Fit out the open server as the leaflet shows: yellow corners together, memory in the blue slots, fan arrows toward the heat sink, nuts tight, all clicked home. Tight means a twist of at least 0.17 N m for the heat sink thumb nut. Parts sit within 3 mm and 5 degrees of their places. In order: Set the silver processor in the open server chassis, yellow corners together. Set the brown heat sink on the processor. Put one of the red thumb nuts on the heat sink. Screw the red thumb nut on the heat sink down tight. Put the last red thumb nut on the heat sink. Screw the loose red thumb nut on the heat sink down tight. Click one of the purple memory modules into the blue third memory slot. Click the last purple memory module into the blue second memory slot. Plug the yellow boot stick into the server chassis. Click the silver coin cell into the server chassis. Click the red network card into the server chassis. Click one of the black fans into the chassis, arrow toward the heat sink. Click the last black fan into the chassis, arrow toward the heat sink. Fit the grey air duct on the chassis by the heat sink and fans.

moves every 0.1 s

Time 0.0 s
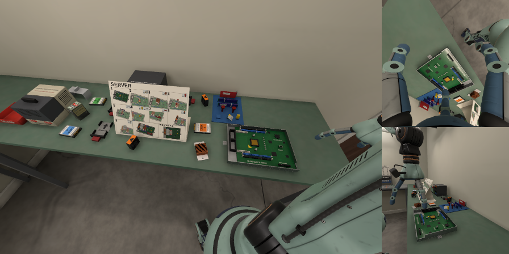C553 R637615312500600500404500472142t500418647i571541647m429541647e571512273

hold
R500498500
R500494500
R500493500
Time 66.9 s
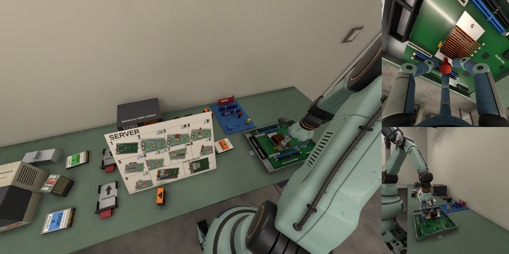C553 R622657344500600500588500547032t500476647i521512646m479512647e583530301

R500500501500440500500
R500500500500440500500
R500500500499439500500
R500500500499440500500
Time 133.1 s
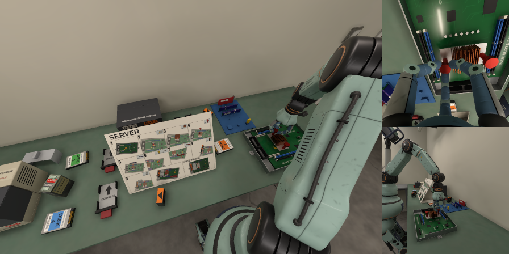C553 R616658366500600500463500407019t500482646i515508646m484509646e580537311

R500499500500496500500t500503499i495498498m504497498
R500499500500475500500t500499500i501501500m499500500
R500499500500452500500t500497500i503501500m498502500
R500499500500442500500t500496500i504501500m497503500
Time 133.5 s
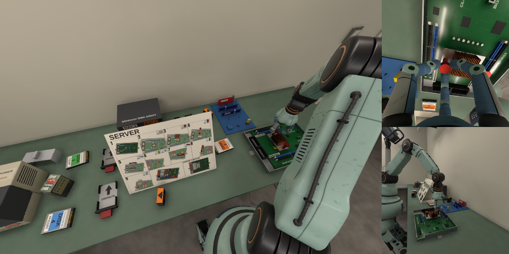C553 R616657366500600500498500400023t500480646i516510646m482509646e580537311

R500500500500440500500
R500501500500440500500t500499500i503502500
R500501500500440500500t500499500
R500500500500440500500t500499500i502502500m499501500
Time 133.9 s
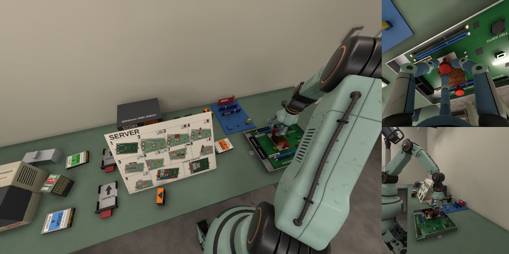C553 R616657366500600500584500445029t500477646i520511646m480511646e581537311

R500500500500440500500
R500500500500439500500t500499500
R500500500500440500500
R500500500500441500500
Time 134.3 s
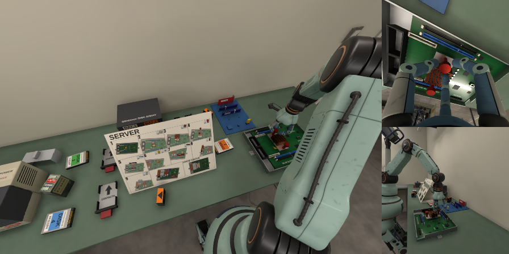C553 R616657366500600500595500531031t500476646i521512646m479512646e581537311

R500500500500440500500
R500500500500439500500
R500500500500440500500
R500500500500440499500
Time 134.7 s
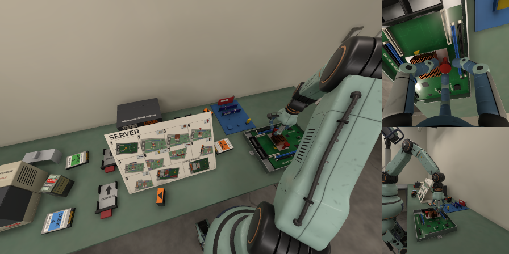C553 R616657366500600500535500594032t500476646i521512646m479512646e581537311

R500500500500439499500
R500500500500439500500
R500500500500440500500
R500500500500440500500
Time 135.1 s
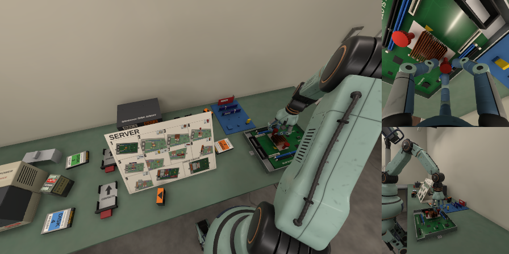C553 R616657366500600501458499591032t500476646i521512646m479512646e581537311

R500500500500440500500
R500500500500440499500
R500500500500441499500
R499499500500440500500
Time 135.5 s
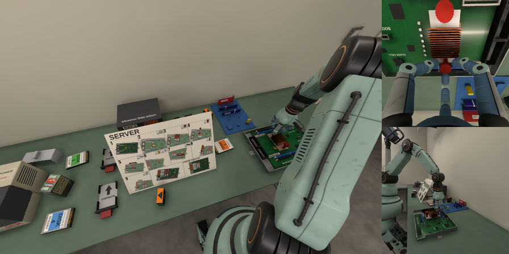C553 R616657366500600501401500514032t500476646i521512646m479512646e580537311

R500500500500439500500
R500500500500439499500
R500500500500444499500
R500500500500465500500
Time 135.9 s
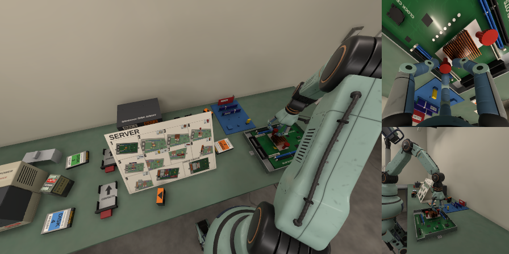C553 R616657366500600501423500436032t500476646i521512646m479512646e580537311

R500500500500487500500
hold
hold
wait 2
R500501500
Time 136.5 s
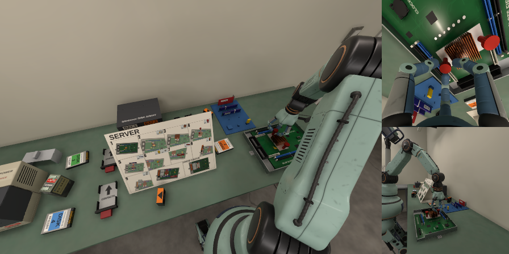C553 R616657366500600501426500432032t500476646i521512646m479512646e580537311

hold
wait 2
Rt500504500i496498500m504498500
hold
Ri496498500m504498500
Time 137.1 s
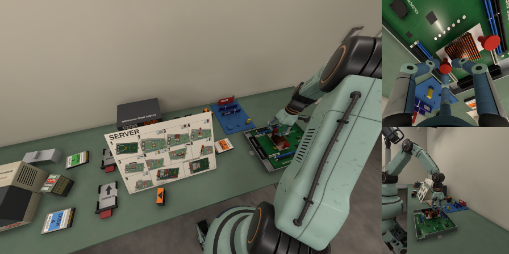C553 R616658366500600501426500432026t500479646i518511647m481511646e580537311

R501500500500504500500t500504501i496497500m504498500
R501500500500525500500i496497500m504498500
R500500500500547500500t500504500i498499500m500499500
R500500500500558500500t500503498i495498497m504496497
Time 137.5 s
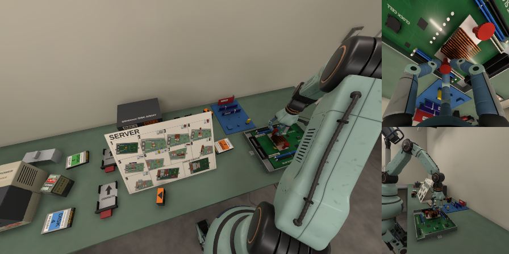C553 R616657366500600501407500462022t500482647i517509647m484511647e580537311

R500501500500560500500t500508496i488495494m511491494
R500501500500560501500t500513493i482491490m518488490
R500500500500560501500i481492490m518488490
R500499500500561500500m517489490
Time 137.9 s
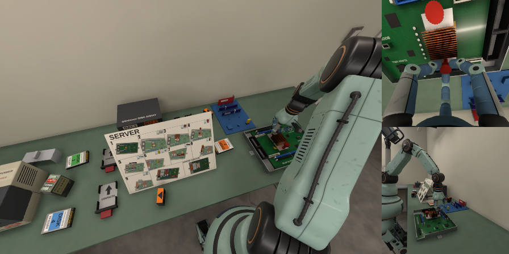C553 R616658366500600500413499548019t500483646i516507646m485510646e581538311

R500499500500561500500
R500499500500560500500i481493490
R501499500500560500500
R501499500500560500500
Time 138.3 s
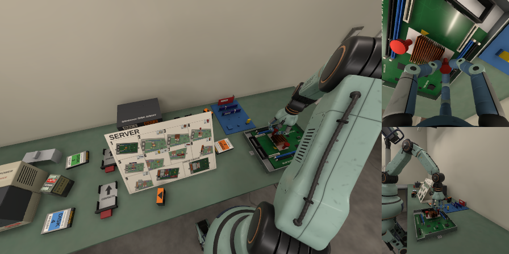C553 R616658366500600500483500599019t500483646i516508646m485510646e580537311

R501499500500561500500
R501499500500560500500i480494490m516488490
R501499500501560500500
R501499500501560500500
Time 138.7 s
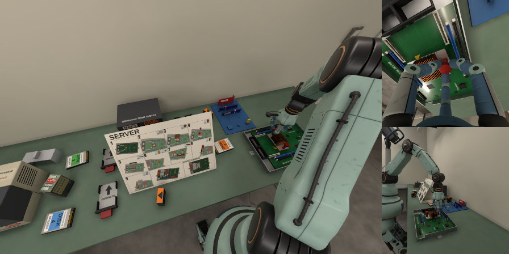C553 R616658366500600500567500574019t500483646i516508646m485509646e580537311

R501499500500560500500
R501499500500560500500
R501499499500560500500i480495490
R501499499500560500500
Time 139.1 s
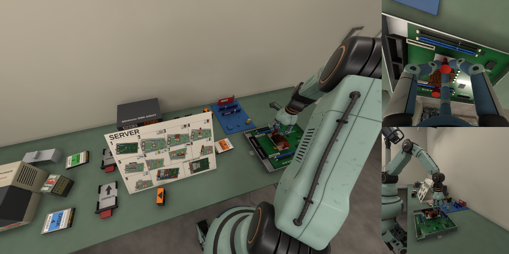C553 R616658366500600500600500494019t500483646i516508646m485509646e580538311

R501499499500560500500
R501499499501560500500
R500499499501560500500
R500499499500560500500
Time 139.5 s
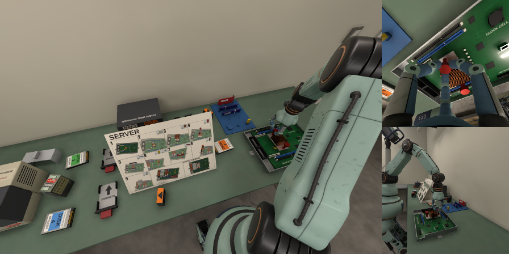C553 R616658366500600501558501418019t500483646i515508646m484509646e580537311

R500499499500561500500
R500499499500560500500
R500499500500556500500
R500499500500536500500
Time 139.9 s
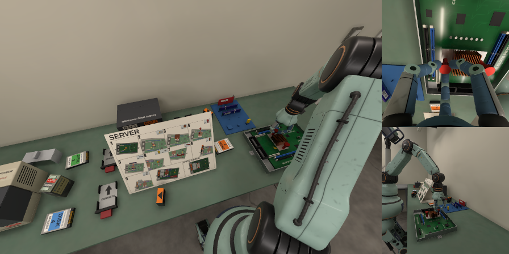C553 R616658366500600500474500403019t500483646i515508646m484509646e580538311

hold
R500499500500502500500
hold
Rt500509495i486495493m513492493
Rt500503499i495499498m505497498
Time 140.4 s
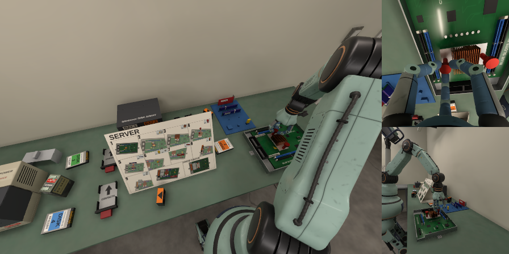C553 R616658366500600500463500407019t500483646i515508646m484509646e580538311

R500499500500495500500t500499500i501501500m499500500
R500499500500475500500t500497500i503502500m497501500
R500499500500453500500t500495500i504502500m496502500
R500500499500442500500
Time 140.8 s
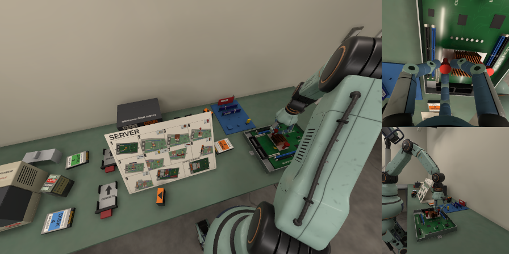C553 R616658366500600500499500400025t500479646i518510646m481510647e581537311

R500500499500440500500i503502500
R500500500500440500500
R500500500500440500500t500499500m500501500
R500501500500440500500
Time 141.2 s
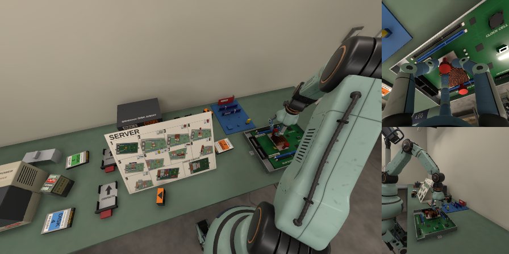C553 R616658366500600500577500437031t500477646i521512646m479511647e581537311

R500500500500440500500
R500500500500439500500
R500500500500439500500
R500500500500440500500
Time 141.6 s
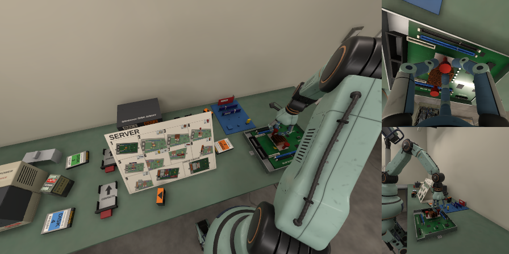C553 R616658366500600500598500520031t500476646i521512646m479512647e581537311

R500500500500440500500
R500500500500440500500
R500500500500440499500
R500500500500440499500
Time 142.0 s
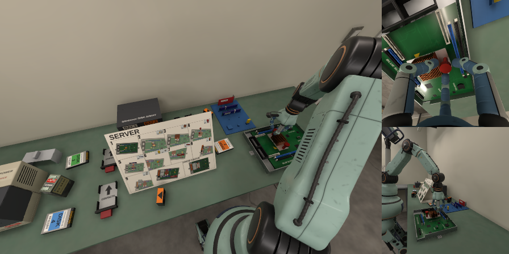C553 R616658366500600500545500589031t500476646i521512646m479512647e580537311

R500500500500440500500
R500500500500440500500
R500500500500440500500
R500500500500440500500
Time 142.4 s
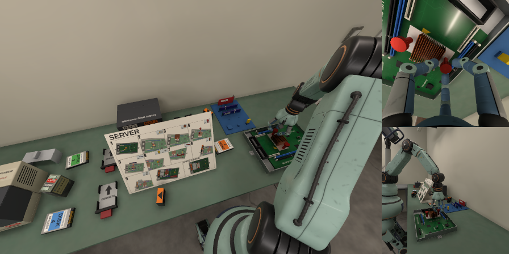C553 R616658366500600501458499591032t500476646i521512646m479512647e581537311

R500500500500440499500
R500500500500440499500
R500500500500440500500
R500500500499439500500
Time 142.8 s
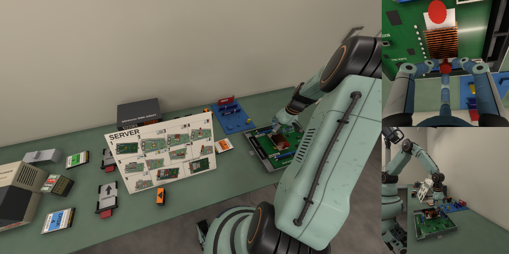C553 R616658366500600501406500534032t500476646i521512646m479512647e581537311

R500500500500440499500
R500500500500440499500
R500500500500445500500
R500500500500465500500
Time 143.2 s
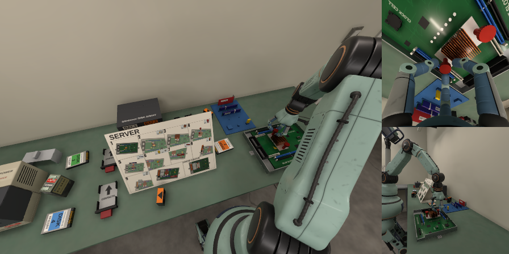C553 R616658366500600500419500441032t500476646i521512646m479512647e581537311

R500500500500487500500
hold
hold
Rt500504500i496498500m504497500
hold
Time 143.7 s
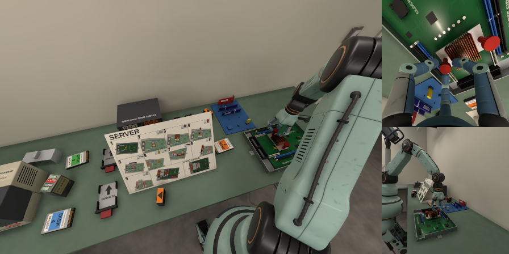C553 R616658366500600500427500432030t500477646i520512646m480512647e581537311

Rt500504500m505497500
R500500500500504500500t500504500i496498500m505497500
R500500500500525500500t500504500i496498500m501500499
R500500500500548500500t500499500i496498500m500500499
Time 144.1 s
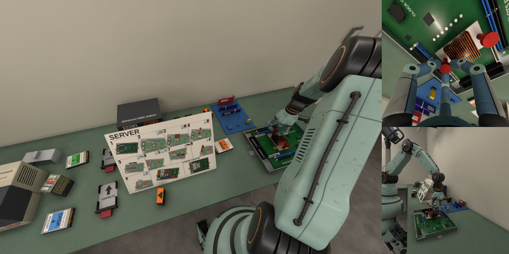C553 R616658366500600500422500437022t500481647i517510647m483510648e581537311

R500500500500558500500t500504498i494497497m508495496
R500500500500559500500t500509495i488494493m515490493
R500500501500560500500t500514493i483492489m520487489
R500499500500561500500m518488489
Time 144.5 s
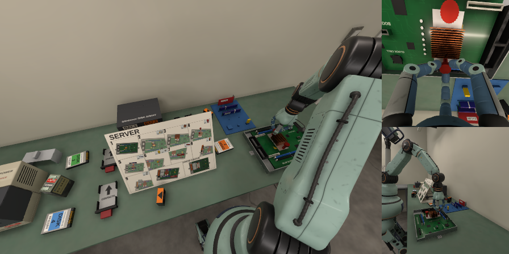C553 R616658366500600500401500517019t500482646i516508646m485510647e580537311

R500499500500560500500m517488490
R500499500500560500500i483493491
R501499500500560500500
R501499500501560500500i483494491
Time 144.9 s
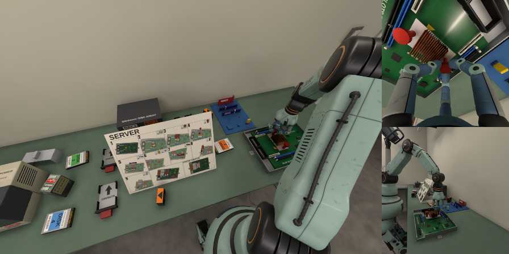C553 R616658366500600500462500592019t500482646i516507646m485509646e580538311

R501499500501561500500
R501499500500560501500
R500499500500561501500
R500499500500560500500
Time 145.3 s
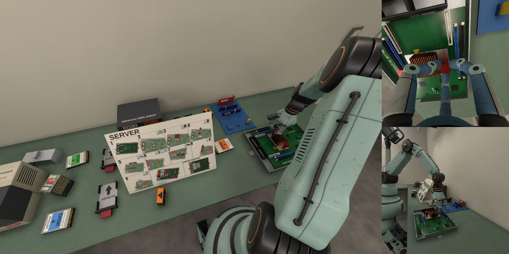C553 R616658366500600500549500587019t500482646i515508646m485509646e580538311

R501499500500560500500
R501499500500560500500
R500499499501560500500i482494490m516487490
R500499499501560500500
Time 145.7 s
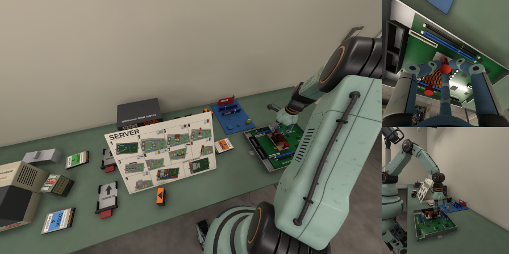C553 R616658366500600500599500516019t500482646i515508646m485509646e580538311

R500499499500560500500
R500499500500560500500
R500499499500560500500
R500499499501560500500
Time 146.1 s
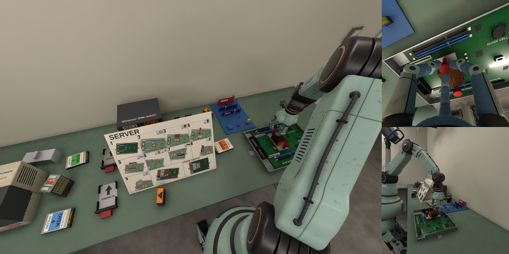C553 R616658366500600500574500433019t500482646i515508646m484508646e580538311

R500499499501560500500
R500499500500561500500
R500499500500560500500
R500498500500556500500
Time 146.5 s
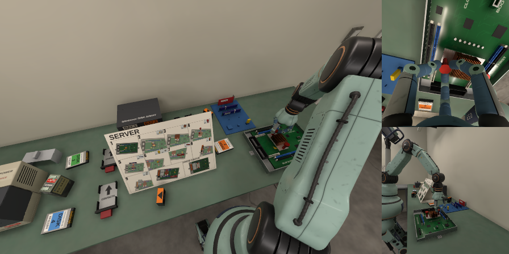C553 R616658366500600500505500400019t500482646i514508646m484508646e580538311

R500498500500535500500
hold
R500499500500502500500t500510496i486495493m515490492
Rt500508497i488496495m513492494
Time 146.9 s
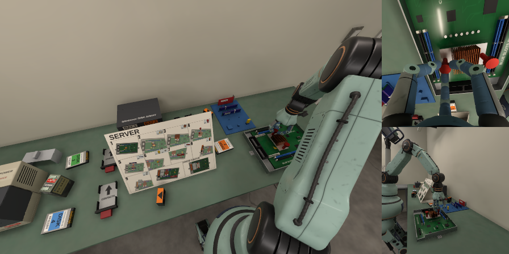C553 R616658366500600500463500407019t500482646i514509646m484508647e581538311

Rt500506497i491497496m510494495
Rt500502499i497499499m504498499
R500499500500496500500t500499500i501500500m499500500
R500499500500475500500t500497500i503501500m498501500
R500500500500452500500t500496499i503502499m497502499
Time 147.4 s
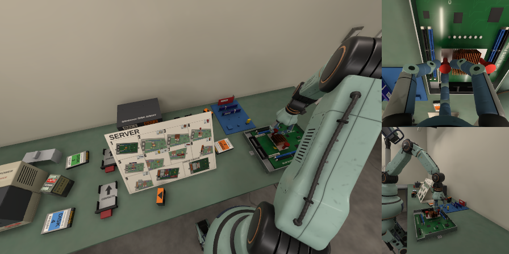C553 R616658366500600500487500401024t500480646i517510646m482509647e581538311

R499500500500442500500
R500500500500440500500t500499500
R500500500500439500500t500499501i502501501m498502500
R500500499500439500500t500499501i502501501
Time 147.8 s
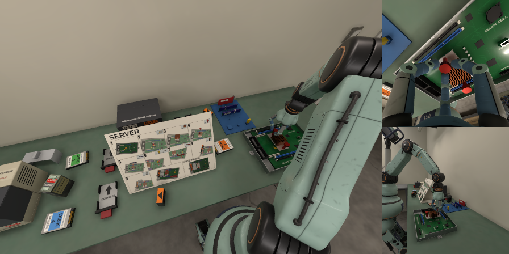C553 R616658366500600500570500428029t500477646i519511646m480511647e581538311

R500500500500440500500i502501501
R500500500500440500500t500499500
R500500500500440500500
R500500500500440500500i501500500
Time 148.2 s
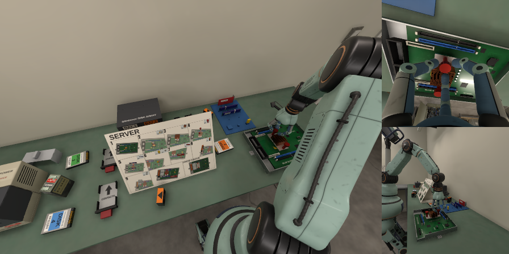C553 R616657366500600500599500510031t500476646i520512647m479512647e580537311

R500500500500440500500
R500500500500441500500
R500500500500440500500
R500500500500440500500
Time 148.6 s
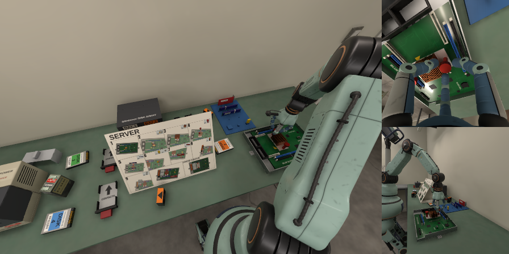C553 R616658366500600500564500577032t500476646i521512647m479512647e580537311

R500500500500440500500
R500500500500440500500
R500500500500440500500
R500500500500439500500
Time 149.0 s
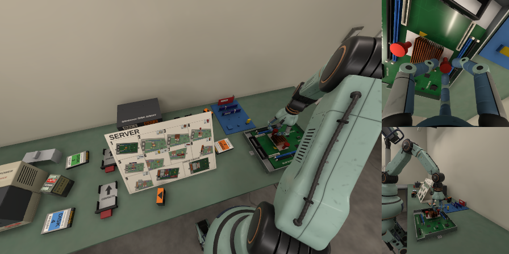C553 R616658366499600500469499595032t500476646i521512647m479512647e581537311

R500500500500440499500
R500500500500440499500
R500500500500440500500
R500500500500440500500
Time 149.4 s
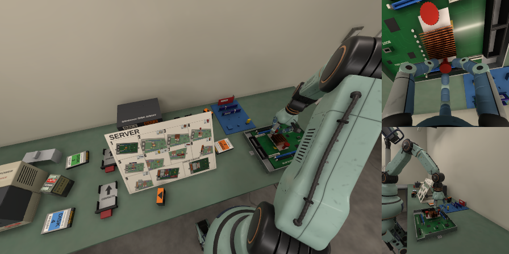C553 R616658366500600500406499535032t500476646i521512647m479512647e581537311

R500500500500440500500
R500500500500440499500
R500500500500440499500
R500500500500443500500
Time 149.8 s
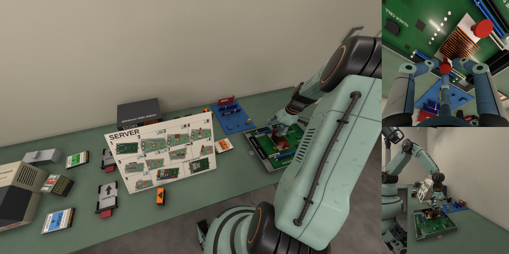C553 R616658366500600500414500449032t500476646i521512647m479512647e580537311

R500500500500465500500
hold
R500500500500498500500
hold
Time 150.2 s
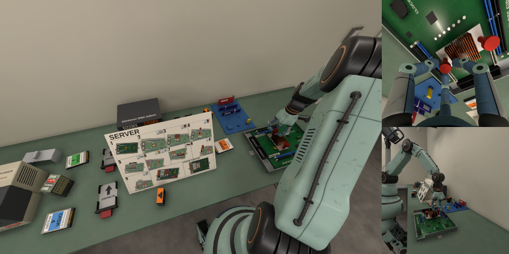C553 R616658366500600500427500432032t500476646i521512647m479512647e581537311

hold
Rt500504501i496498500m504498500
hold
Rt500504500i496498500m505498500
R500500500500504500500t500506500i496498500m505497500
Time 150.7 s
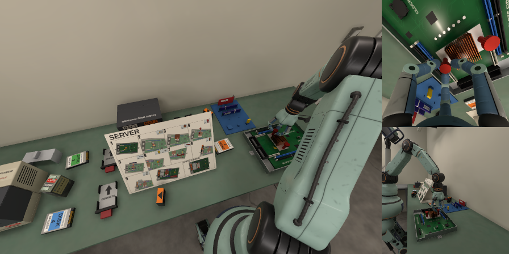C553 R616658366500600500427500432024t500480647i518510647m482510647e581537311

R500500500500524500500i496498500m505497500
R500500500500544500500t500501500i496497500m500499500
R500500500500554500500t500506497i493496497m507495496
R500501500500556500500t500515492i481490489m519488488
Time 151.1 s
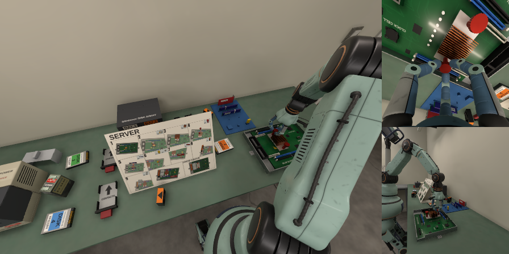C553 R616657366500600500402500480021t500482647i516509647m484510647e580537311

R500501500500556500500t500524486i472485479m529482479
R500500500500556500500t500525485i470483477m530481477
R500499500500555500500
R500499501500555501500i471484478
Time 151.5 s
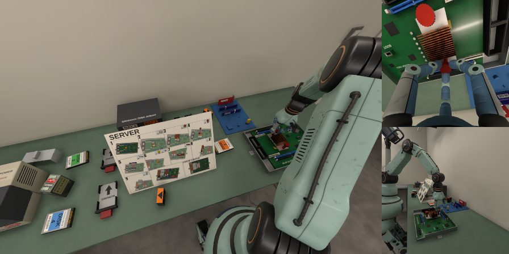C553 R616658366500600500419500559017t500484646i515508646m485509646e580537311

R500499501500556501500
R500499500500556500500
R500499500500555500500
R500499500500556500500
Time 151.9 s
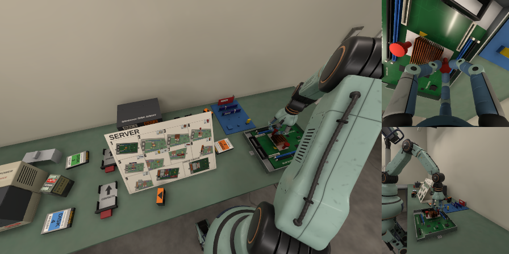C553 R616658366500600500489500599017t500483646i515508646m486509646e580538311

R501499500500557500500
R501499500500556500500
R501499500501555500500
R501499500501553500500
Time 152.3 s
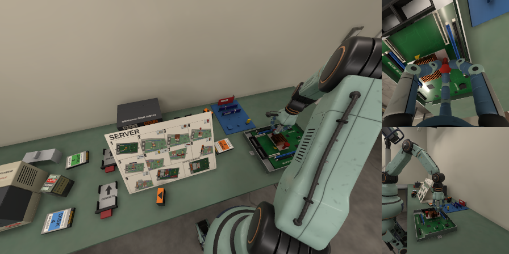C553 R616658366500600500567500575017t500483646i515508646m486509646e581538311

R501499500500544500500
R501499500500535500500
R501499500500529500500
R501499500500528500500
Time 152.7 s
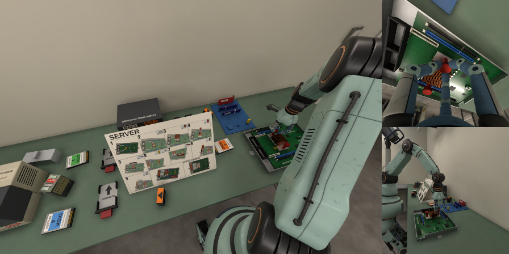C553 R616658366500600500596500528017t500483646i515508646m486509646e581538311

R501499500500528500500i470485478m528481478
R501499500500528500500
R501499500500527500500
R501499500501528500500
